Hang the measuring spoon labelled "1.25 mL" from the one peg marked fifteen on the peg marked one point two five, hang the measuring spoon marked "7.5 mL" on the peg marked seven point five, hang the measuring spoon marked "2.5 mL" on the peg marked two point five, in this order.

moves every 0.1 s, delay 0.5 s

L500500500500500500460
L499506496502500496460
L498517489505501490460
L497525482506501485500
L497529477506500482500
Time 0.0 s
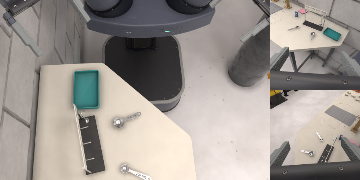C570 R465623324555558439431490428110e442586437 L558653354428551453442495582110e587590451

L495531472504499479500
L494530468500499479460
L489527465497500481460
R500499501 L484525461494500483460
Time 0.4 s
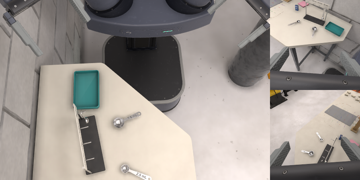C570 R465624324555558439431490428110e442586437 L557658351433560456443497582110e588589448

L475524456490501487460
L466521455487503492500
L455518457486505498500
L446516461487506504500
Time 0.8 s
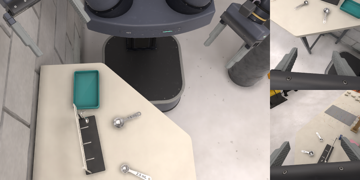C570 R465624324555558439431490428110e442586437 L555672338455579459443510582070e590586431

L439515466488508510500
L433513473489509515500
L433510482492510519500
L432507490495511522500e517551440
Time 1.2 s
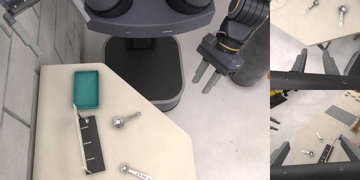C570 R465623324555558439431490428110e442586437 L540683316465578447450533580030e588586400

L436504497497510524500e520560445
L440502504500511525500e521570450
L451499508505513523500
L463498510511517519500
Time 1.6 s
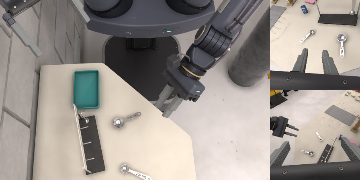C570 R465624324555558439431490428110e442586437 L515689304448563442454536581030e585594379

L475496508514518515500
L486496503510513510500
hold
hold
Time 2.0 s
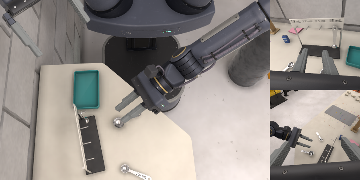C570 R465623324555558439431490428110e442586437 L487691303421539453458521588030e592618355

hold
hold
hold
L501499502
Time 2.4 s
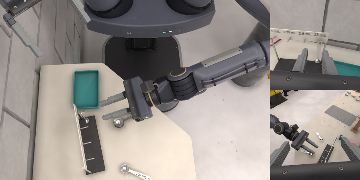C570 R465623324555558439431490428110e442586437 L477690305407528476475500597030e603656346

hold
hold
L497503501501500500497
L494508502501500499496
L489514502500500498500
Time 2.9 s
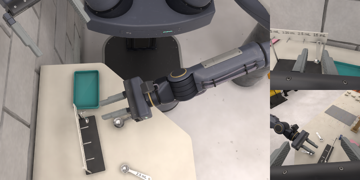C570 R465624324555558439431490428110e442586437 L477690306407528476475500597030e604658346

L485519502500500497500
L484519501501500496500
L484516501501500497497
L486511500500499498500
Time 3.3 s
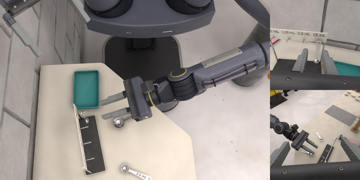C570 R465623324555558439431490428110e442586437 L477690306407528476475500597030e603658346

L488507500
L488504499500500499500
L488503498
L489502498
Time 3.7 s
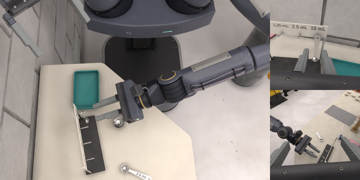C570 R465624324555558439431490428110e442586437 L471698306408532477476500597026e597657343

L492501499500500500497
L496500500500500500497
hold
hold
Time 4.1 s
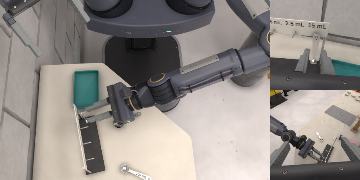C570 R465623324555558439431490428110e442586437 L464702305409534477475500597023e588657340

L500499501500500500496
L500499501
L501499501500500500497
L501499501
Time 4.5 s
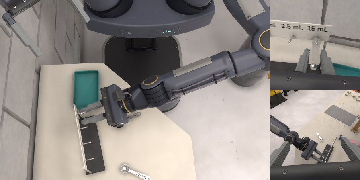C570 R465624324555558439431490428110e442586437 L461703305409535477475500597023e586657339

L500499501500500500497
L500499501
L501499501499500500497
hold
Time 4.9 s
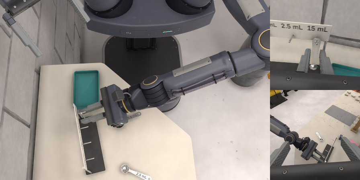C570 R465624324555558439431490428110e442586437 L461703304409535477475500597016e586657339

hold
L500499501
hold
hold
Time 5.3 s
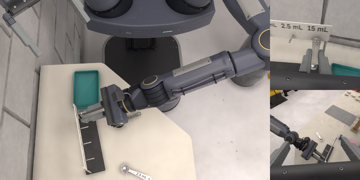C570 R465624324555558439431490428110e442586437 L461703304409535477475500597013e586657339

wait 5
L503497502
L507496503
L511496504
L514496503
L515497497
L514498489
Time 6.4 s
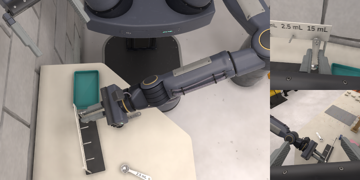C570 R465624324555558439431490428110e442586437 L461702305409535477475500597012e586657339

L512498477
L509499468e504527500
L508500465
L507500468
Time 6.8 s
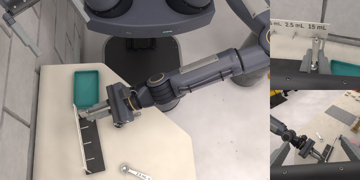C570 R465623324555558439431490428110e442586437 L466701305409535477475500597012e590655340

L505499478
L503499488
L502499495
L501499499
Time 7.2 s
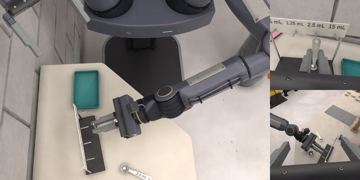C570 R465624324555558439431490428110e442586437 L471701294409535477475500597012e594663341

hold
hold
L497500500
L494501499
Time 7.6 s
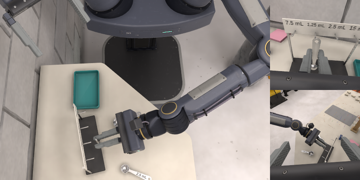C570 R465623324555558439431490428110e442586437 L473701285409535477475500597012e592669341

L492501499
L492500499
L492500499
L492500499
L493501499
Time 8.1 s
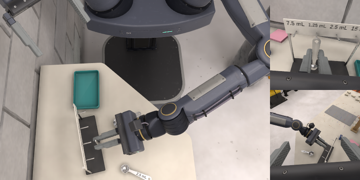C570 R465623324555558439431490428110e442586437 L472701285409534477475500597012e591670340

L494502499
hold
hold
hold
